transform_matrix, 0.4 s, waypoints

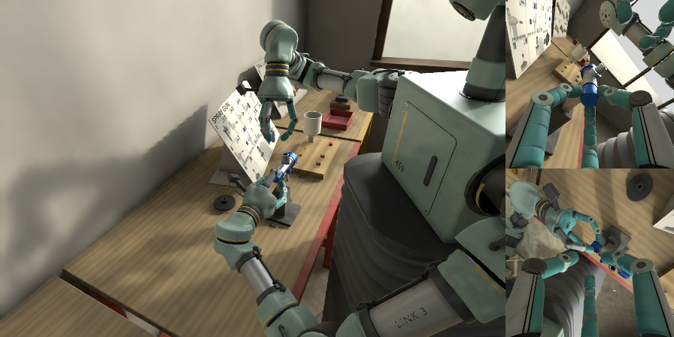R 359 -227 283, 10 37 -92, -45 -81 -38, 38, tips 0 -27 146, 23 14 146, -23 13 147. L 358 -189 165, -48 -88 -1, -22 11 97, 26, tips 0 20 145, 18 -10 146, -18 -10 146. Base. Camera 412 449 644, 1 -82 -57, -100 3 -6
right matrix: 0.886 -0.453 0.101 0.359 -0.455 -0.808 0.374 -0.227 -0.088 -0.377 -0.922 0.283; gripper: 0.038; thumb: 0.000 -0.027 0.146; index: 0.023 0.014 0.146; middle: -0.023 0.013 0.147
left matrix: 0.851 -0.215 -0.479 0.358 -0.467 0.106 -0.878 -0.189 0.239 0.971 -0.011 0.165; gripper: 0.026; thumb: 0.000 0.020 0.145; index: 0.018 -0.010 0.146; middle: -0.018 -0.010 0.146
base: 0.000 0.000 0.000

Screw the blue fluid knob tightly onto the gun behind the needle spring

right matrix: 0.886 -0.453 0.099 0.360 -0.455 -0.808 0.375 -0.227 -0.090 -0.377 -0.922 0.283; thumb: 0.000 -0.026 0.146; index: 0.023 0.013 0.146; middle: -0.023 0.014 0.147
left matrix: 0.531 0.700 -0.477 0.358 -0.277 -0.388 -0.879 -0.189 -0.801 0.599 -0.012 0.166; gripper: 0.025; index: 0.017 -0.010 0.146
